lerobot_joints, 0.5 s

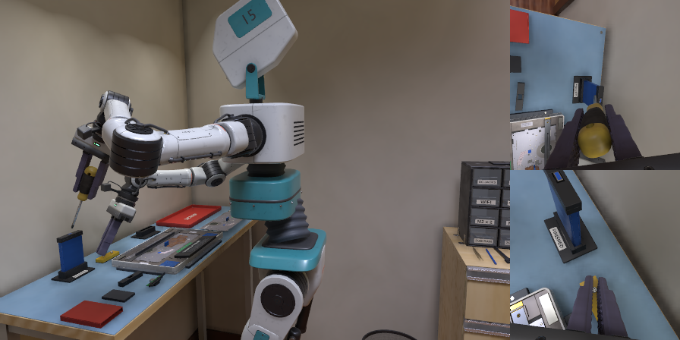R joints 56 -9 -64 59 -137 66 4, 554 177 35, 29 41 -87, 81 -58 0, 8. L joints 78 77 -58 126 -100 85 149, 462 323 267, 50 -5 -87, 85 22 48, 33. Torso joints 379. Base. Camera -278 1112 449, 30 -94 -14, -95 -30 -2
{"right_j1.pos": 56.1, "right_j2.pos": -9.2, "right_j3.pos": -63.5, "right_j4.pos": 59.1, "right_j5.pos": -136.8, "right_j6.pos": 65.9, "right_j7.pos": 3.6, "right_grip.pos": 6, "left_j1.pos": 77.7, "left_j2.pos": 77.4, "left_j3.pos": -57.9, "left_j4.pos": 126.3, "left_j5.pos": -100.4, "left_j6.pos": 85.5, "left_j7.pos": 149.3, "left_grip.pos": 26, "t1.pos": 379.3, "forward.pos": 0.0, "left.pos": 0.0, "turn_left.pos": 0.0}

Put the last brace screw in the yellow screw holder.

{"right_j1.pos": 55.4, "right_j2.pos": -9.2, "right_j3.pos": -63.9, "right_j4.pos": 58.7, "right_j5.pos": -137.1, "right_j6.pos": 65.0, "right_j7.pos": 3.5, "right_grip.pos": 18, "left_j1.pos": 77.7, "left_j2.pos": 77.4, "left_j3.pos": -57.8, "left_j4.pos": 126.3, "left_j5.pos": -100.4, "left_j6.pos": 85.5, "left_j7.pos": 149.3, "left_grip.pos": 18, "t1.pos": 379.3, "forward.pos": -0.1, "left.pos": 0.1, "turn_left.pos": 0.0}
